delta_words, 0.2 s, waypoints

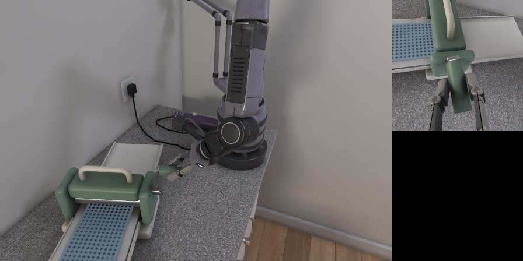R -48 418 484, -65 71 27, 5 -32 95, 23. Camera 617, 0 54 84, 100 0 0

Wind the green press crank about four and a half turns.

R right 2 down 3 away 36 tipaway 1 close 5
